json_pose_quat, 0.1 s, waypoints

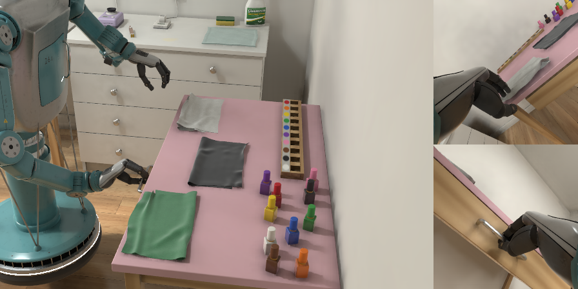R 519 -236 678, 94 1 -34, 34 0 94, 0, tips 15 42 123, 21 48 124, 5 44 123. L 476 102 839, 31 1 -95, -95 -1 -31, 29, tips 15 -24 124, 21 -69 125, 4 -69 125. Base. Camera 875 -1483 1560, -10 86 -51, 99 13 3
{"right": {"position": [0.519, -0.236, 0.678], "rotation": [0.406, 0.576, 0.580, 0.408], "gripper": 0.000, "thumb": [0.015, 0.042, 0.123], "index": [0.021, 0.048, 0.124], "middle": [0.005, 0.044, 0.123]}, "left": {"position": [0.476, 0.102, 0.839], "rotation": [0.113, -0.702, 0.694, -0.110], "gripper": 0.029, "thumb": [0.015, -0.024, 0.124], "index": [0.021, -0.069, 0.125], "middle": [0.004, -0.069, 0.125]}, "base": [0.000, 0.000, 0.000]}

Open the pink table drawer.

{"right": {"position": [0.489, -0.236, 0.677], "rotation": [0.403, 0.575, 0.585, 0.405], "thumb": [0.021, 0.075, 0.104], "index": [0.019, 0.027, 0.111], "middle": [0.005, 0.036, 0.118]}, "left": {"rotation": [0.118, -0.702, 0.693, -0.116], "gripper": 0.030, "thumb": [0.015, -0.025, 0.124]}, "base": [-0.001, 0.000, 0.000]}
